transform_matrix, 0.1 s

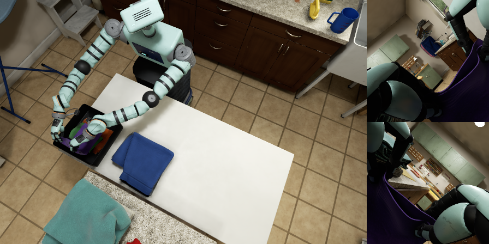R 798 -156 956, 50 20 -84, 82 21 54, 0, tips 13 33 104, 18 43 105, 3 40 105. L 805 -60 957, 49 -25 -84, -79 28 -55, 0, tips 13 -31 105, 18 -42 105, 3 -38 105. Base. Camera 799 556 2014, -34 -16 -93, -45 89 1
right matrix: -0.282 0.817 0.503 0.798 0.958 0.210 0.197 -0.156 0.056 0.538 -0.841 0.956; gripper: 0.000; thumb: 0.013 0.033 0.104; index: 0.018 0.043 0.105; middle: 0.003 0.040 0.105
left matrix: -0.365 -0.790 0.492 0.805 -0.929 0.276 -0.246 -0.060 0.059 -0.547 -0.835 0.957; gripper: 0.000; thumb: 0.013 -0.031 0.105; index: 0.018 -0.042 0.105; middle: 0.003 -0.038 0.105
base: 0.000 0.000 0.000

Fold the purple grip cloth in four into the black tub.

right matrix: -0.275 0.813 0.514 0.788 0.960 0.204 0.190 -0.155 0.049 0.545 -0.837 0.948; thumb: 0.019 0.071 0.080; index: 0.015 0.017 0.089; middle: 0.005 0.026 0.096
left matrix: -0.381 -0.787 0.486 0.796 -0.923 0.290 -0.254 -0.060 0.059 -0.545 -0.836 0.950; thumb: 0.019 -0.072 0.080; index: 0.014 -0.014 0.088; middle: 0.005 -0.025 0.096
